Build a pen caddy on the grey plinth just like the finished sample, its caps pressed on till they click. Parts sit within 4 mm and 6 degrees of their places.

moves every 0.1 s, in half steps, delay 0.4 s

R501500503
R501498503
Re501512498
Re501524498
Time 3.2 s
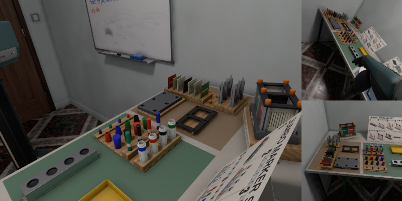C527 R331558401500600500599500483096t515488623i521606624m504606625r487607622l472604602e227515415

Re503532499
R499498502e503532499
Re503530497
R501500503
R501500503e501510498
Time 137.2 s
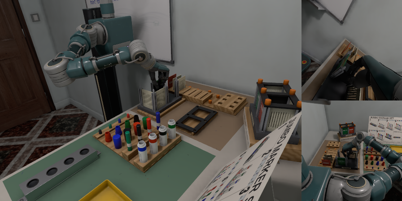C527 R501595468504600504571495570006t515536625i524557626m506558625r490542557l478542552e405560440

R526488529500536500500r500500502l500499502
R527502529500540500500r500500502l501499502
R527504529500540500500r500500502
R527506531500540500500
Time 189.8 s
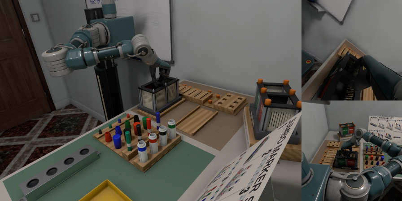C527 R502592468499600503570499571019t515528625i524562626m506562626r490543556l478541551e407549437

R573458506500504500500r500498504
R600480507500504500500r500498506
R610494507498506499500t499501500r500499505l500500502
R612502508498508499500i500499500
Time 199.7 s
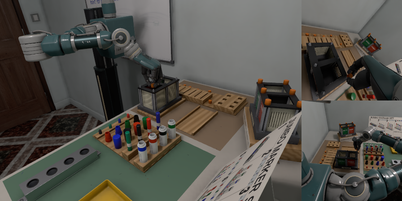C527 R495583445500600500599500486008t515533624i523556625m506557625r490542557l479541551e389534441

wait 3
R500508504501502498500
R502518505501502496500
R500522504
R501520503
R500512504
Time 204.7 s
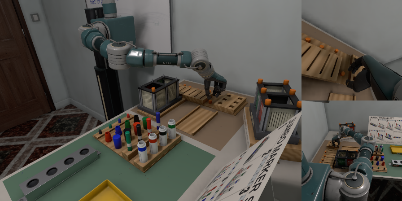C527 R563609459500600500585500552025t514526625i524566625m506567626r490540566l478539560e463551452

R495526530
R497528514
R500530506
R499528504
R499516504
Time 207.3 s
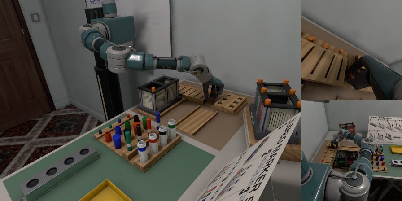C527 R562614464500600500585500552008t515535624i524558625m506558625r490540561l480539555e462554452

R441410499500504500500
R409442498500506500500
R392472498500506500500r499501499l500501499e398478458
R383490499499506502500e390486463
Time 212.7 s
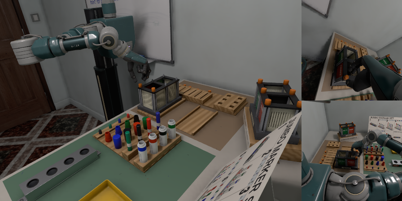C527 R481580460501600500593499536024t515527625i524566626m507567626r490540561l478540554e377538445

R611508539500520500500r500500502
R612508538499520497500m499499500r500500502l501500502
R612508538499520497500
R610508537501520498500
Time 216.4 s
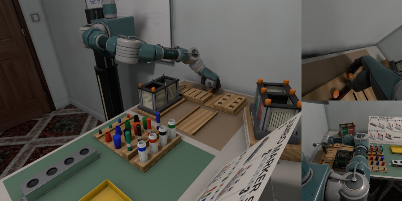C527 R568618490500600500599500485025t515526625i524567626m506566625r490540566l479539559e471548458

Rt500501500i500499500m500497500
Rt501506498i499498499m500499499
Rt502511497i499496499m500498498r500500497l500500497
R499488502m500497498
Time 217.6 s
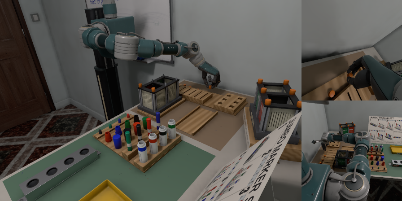C527 R568609490500600500599500485007t515536625i525558626m506559625r490540561l479540555e470544457

R415458460e423474454
R402476455r500501499
R398484453
R400486454
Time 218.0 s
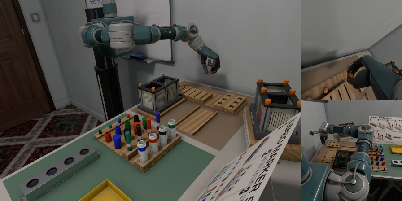C527 R566591489500600500599500485007t515536625i525558626m506559625r490541559l479541553e466532454

R400488454
R400488454499500502500e392496475
R400486454
R400488454
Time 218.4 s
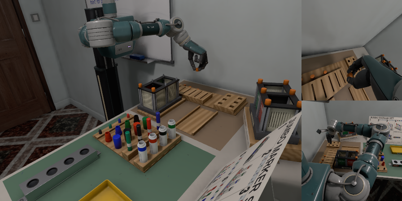C527 R546581479501600500599499485007t515536625i525558626m506559625r490542557l478542552e447528444

R402494455
R422510462
R455530479
R483534494
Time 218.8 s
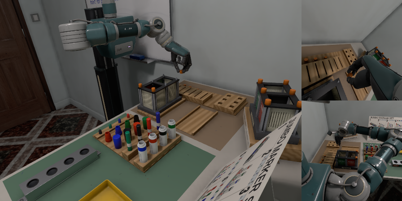C527 R525579469501600500599499485007t515536625i525558626m506559625r490542557l478542552e425528438

R497520501
hold
R499500504
Re496494500
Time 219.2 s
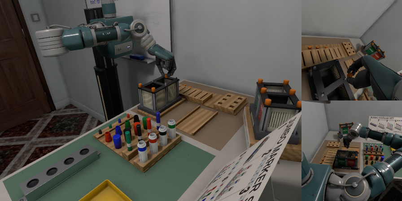C527 R509580460501600500599500485007t515536625i525558626m506559625r490542557l478542552e407531437

hold
hold
hold
hold
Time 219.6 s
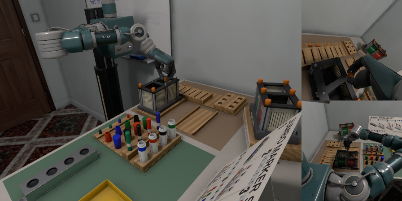C527 R509583460500600500599500485007t515536625i525558626m506559625r490542557l478542552e406533437

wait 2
R499504502502500501500
R497510501504500500500
R497514501
R499516502503500499500
R500518504
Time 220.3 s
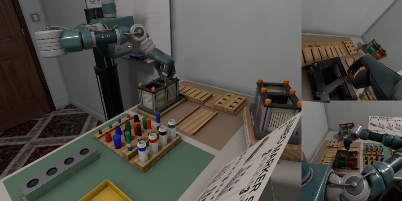C527 R509583460500600500599500485007t515536625i525558626m506559625r490542557l478542552e406532437

R501518503
hold
hold
R499500504
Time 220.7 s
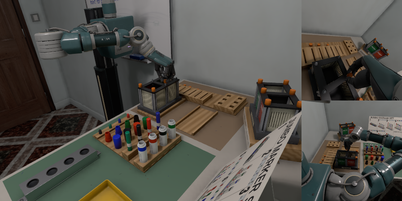C527 R508585460500600502599500485007t515536625i525558626m506559625r490542557l478542552e405533437

hold
hold
hold
hold
hold
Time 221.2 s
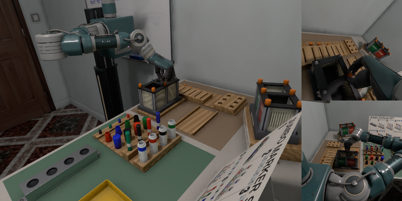C527 R509588460500600503599500485007t515536625i525558626m506559625r490542557l478542552e405534437

R501498503t501504499i499497499m500498500
Rt500499500i500499500m500499500
R501496503i500501500m500501500
Rt500499500i500502500m500502500
R499494504t500499500i500503500m500503500
R499490504t500498500i500503500m500503500
R499472504t500493500i500507500m500507500r500499502l500499501
R504454506i499506500m500505500r500497503l501498505
R524448522498508499500m500502500r500499506l500499504
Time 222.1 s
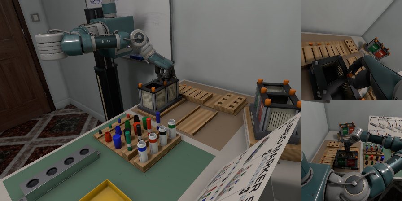C527 R509588460500600503599500485011t515534625i525559626m506561625r490542557l478542552e405534437

R548458543498514499500l500499502e564466500
R567482561499520502500r500500503l500500502
R577502567499522502500r500500502
R580512571498524499500r500500502
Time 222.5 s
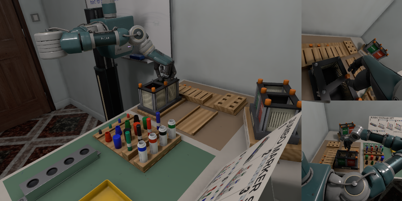C527 R509583460500600503599500485023t515528625i524566626m506567625r490540559l478540554e405532437

R578512570498524499500l500500502
R578512572498524499500r500500502e622490535
R580512572498524499500e622488546
R578520570498524499500l501499501
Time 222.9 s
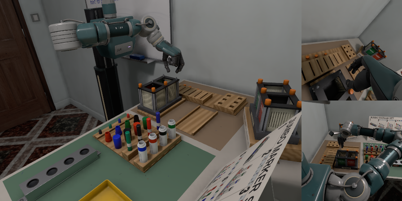C527 R519578469500600502597501475025t515527625i524567626m506566625r490540563l478540557e423527438

R572532565497522501500
R554558550497518501500
R536580535498512499500e558542532
R517594517e532552516
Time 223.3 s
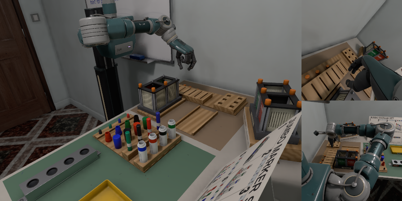C527 R537581485500600501590500457025t515527625i524567626m506566625r490540566l478540559e448524445

R506594507e515552506
R499580502e504546500
R499556504e504530501
R499528504e502516501
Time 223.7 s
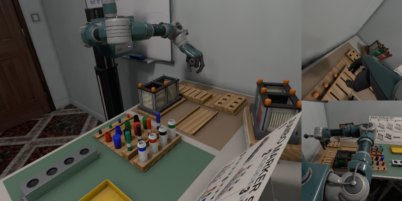C527 R549592495499600500584500445025t515527625i524567626m506566625r490540566l479539560e466530455

R499508502500500500500
hold
hold
hold
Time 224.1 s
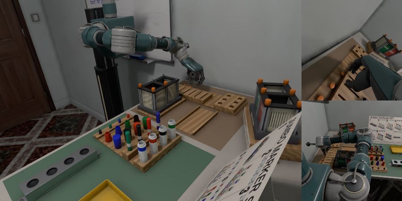C527 R550607496500600500583500445025t515527625i524567626m506566625r490540566l479539560e469539456

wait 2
R515506512
R530516518
R526526516
R512530509
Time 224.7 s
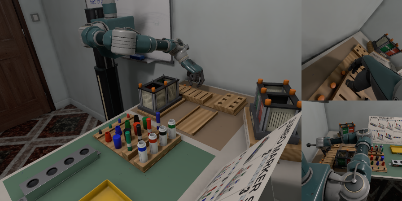C527 R550609496500600500583500445025t515527625i524567626m506566625r490540566l479539560e469539456

R501530503
R500526504
R500516504
hold
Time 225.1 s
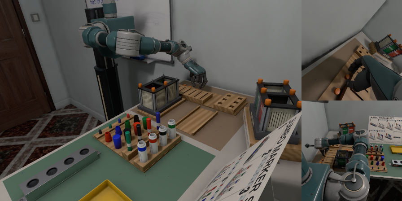C527 R554613498499600500583500445025t515527625i524567626m506566625r490540566l479539560e472542459

hold
hold
hold
Rt500505500i500496500m500497500
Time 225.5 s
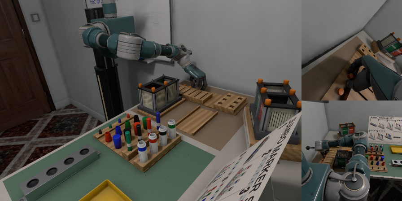C527 R554618499500600500584500445025t515527625i524567626m506566625r490540566l479539560e473545460

Rt500507500i500493500m500495500
Rt500507500m500495500
Rt500507500i500493500m500495500
R499500502t500506500i500493500m500495500
Rt500501499i500493499m500500499
Rt500503499i500494499m500498499
Rt501509498i499498499m500496499r500500499l500500499
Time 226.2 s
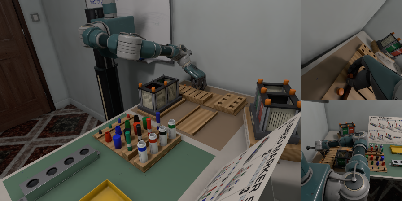C527 R554618498500600500583500445014t515533625i524561626m506562625r490540566l479539560e473545460

Rt501512497i499499499m500494498r500500497l500500497
Rt501510497m500495498
R499496502t500508498r500500497l501500497
R499480502t500507498r500500497
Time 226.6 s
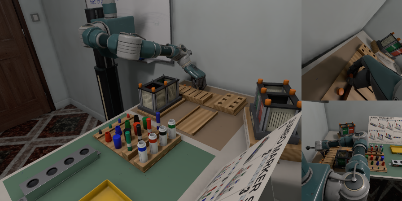C527 R554618498500600500583500445008t515534625i524554626m506561625r490540566l479539560e473545460

R499460502l500501498e499470497
R499438502
R499422502r499501498l500501499
R499406502
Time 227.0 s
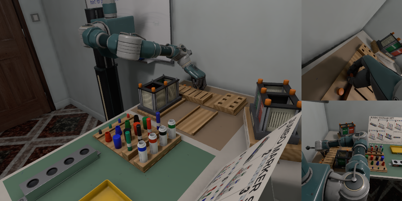C527 R554618498500600500583500445006t515537625i524555625m506561626r491540563l479539557e473545460

R496394500e489442496
R479394494500496500500e471438485
R456406486500490500500
R428436475500484500500
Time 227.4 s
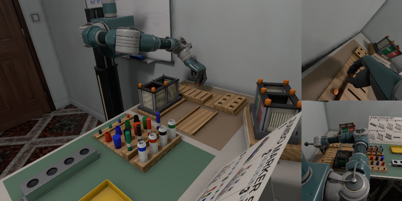C527 R554606498500600500583500445006t515536625i524555625m506561626r490540561l479540555e472538459

R406464465500482500500t500509497m500493497r500501499l500501499
R395484461499480502500i500497499r500501498e391492442
R395488461499478502500t500510497l500501498e381494447
R396490463499478502500r500501498e378500456
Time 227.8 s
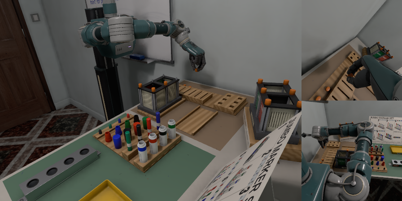C527 R550586497500600500585500447006t515536625i524555625m506561626r490540560l479540554e466527455

R396492463499478502500e370506464
R394490463499478502500i499498499r500501499
R395490461500478500500
R399496462500478500500
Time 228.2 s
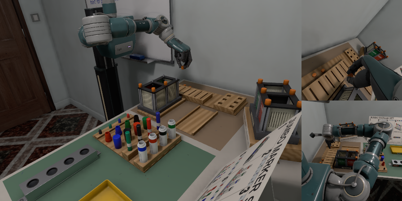C527 R530580488500600500592499460006t515537625i524554625m507561626r490541558l478541553e444524444

R406506467501480503500
R436524478501486503500
R467536490t499507498i500499500m499494498
R492528499499498502500r500500501l500499501
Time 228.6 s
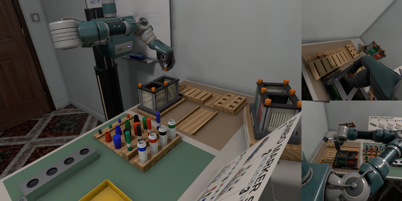C527 R508578480501600500597499475006t515537625i524554625m507561626r490542557l478542552e417526438

R499510502
Rm500493497
hold
hold
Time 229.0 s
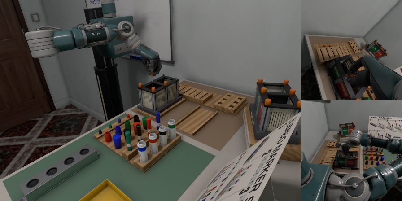C527 R494582474500600500599500485006t515536625i524555625m506561626r490542557l478542552e397532439

hold
hold
hold
hold
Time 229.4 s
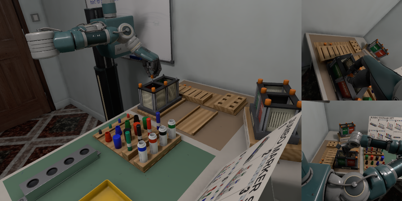C527 R494583474500600500599500485006t515536625i524555625m506561626r490542558l478541553e397532439

R500508506501500498500
R500518511499500497500
R499524508
R500522506e496506499
Re494500500
R500504504
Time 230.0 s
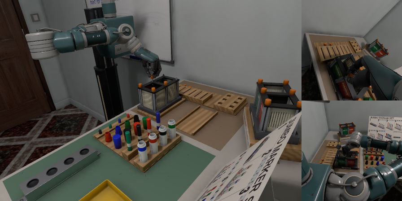C527 R494584475500600500599500485006t515536625i524555625m506561626r490542558l478541553e397533439

hold
hold
Rt500509497l501500500
Rt500510497m500493497
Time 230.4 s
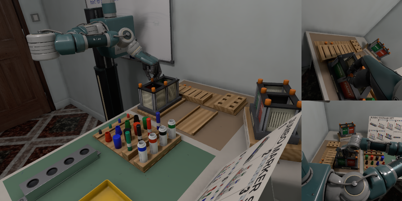C527 R494588475501600500599499485006t515536625i524554625m506561626r490542558l478541553e397534439

Rr500500499l501501499
Rl500501499
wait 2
R499500502t500505499m500496499
R499498502t501500500i500499500m500499500
Rt500499500i500501500m500501500
R501498503t500499500i500502500m500502500
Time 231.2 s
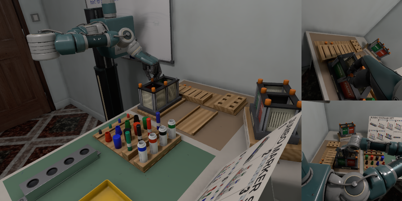C527 R494588475501600499599499485006t515536625i524554625m507561626r490542557l478542552e397534438

R501496503t500498500i500503500m500502500
R501490503t500497500i500504500m500503500
R500466504t500492499i500510500m500507499r500498503l501498502
R506446507m500505499r500499504l500499503
R535450526500506500500m500502499l500500504
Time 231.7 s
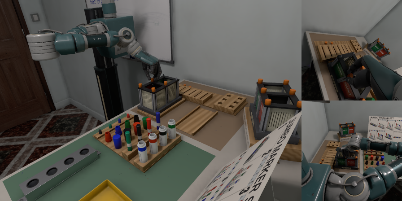C527 R494588475501600500599499485010t515534625i524556625m507563626r490542557l478542552e397534439

R568470547500514500500t500499500m500498500r500500502l500499503e604466490
R593494560500520500500r500500502l500500502e641466495
R598510562500522500500r500500502l500500502
R598518564500520500500r500500502l500500502
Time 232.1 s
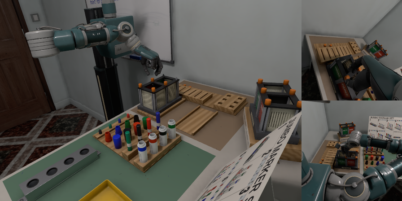C527 R495580475501600499599499485024t515527624i524565625m507569625r490541560l478540554e397531439

R597516566500520500500r500500502
R597516566500522500500r500500502e640498544
R597522566500522500500l501500501e632504553
R587542558500518500500r500499501e611518552
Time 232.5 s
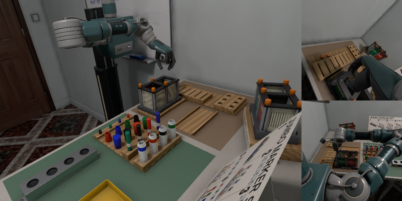C527 R514580487500600500596500471024t515527624i524566625m507567625r490541563l478540557e424525438

R570566547501514498500r500499501l501499501e588538546
R541592528501508498500e555552529
R517604513
R501592503
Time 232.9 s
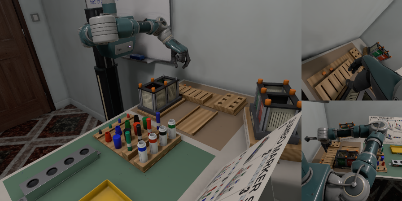C527 R534584500499600500590500457024t515527624i524566625m507567625r490541565l479540559e453525447

R499568502
R499536502
hold
R499500502
